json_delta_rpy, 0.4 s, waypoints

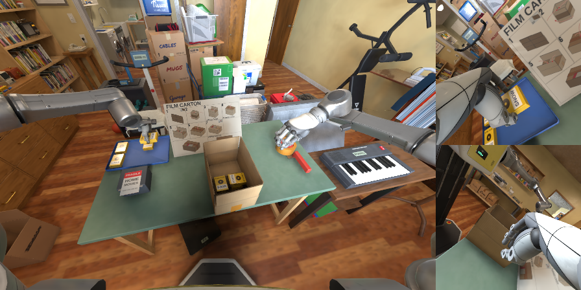R 555 -274 1032, -3 30 -95, -30 91 30, 10, tips 16 37 134, 25 63 135, 6 64 135, -11 64 131. L 681 346 967, -2 7 -100, -98 -19 0, 31, tips 14 -20 134, 16 -87 136, 7 -49 68, -11 -46 60. Base. Head 0 46. Camera 137 0 1467, 69 0 -72, 0 -100 0

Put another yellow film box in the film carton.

{"right": {"position": {"x": -0.3, "y": -0.2, "z": 0.2}, "rotation": {"roll": 0.0, "pitch": -0.1, "yaw": 0.0}, "thumb": {"thumb_x": -0.2, "thumb_y": 0.0, "thumb_z": 0.0}, "index": {"index_x": 0.0, "index_y": -0.1, "index_z": 0.0}, "middle": {"middle_x": 0.0, "middle_y": 0.6, "middle_z": 0.4}, "ring": {"ring_x": 0.0, "ring_y": 0.1, "ring_z": 0.0}}, "left": {"position": {"x": -64.3, "y": -126.5, "z": 49.7}, "rotation": {"roll": -0.5, "pitch": 1.5, "yaw": 0.7}, "grip": 0.15, "thumb": {"thumb_x": 1.0, "thumb_y": -12.2, "thumb_z": -2.1}, "index": {"index_x": 1.1, "index_y": 13.6, "index_z": -1.2}, "middle": {"middle_x": 0.0, "middle_y": 0.8, "middle_z": 0.6}, "ring": {"ring_x": 0.0, "ring_y": 0.1, "ring_z": 0.3}}}
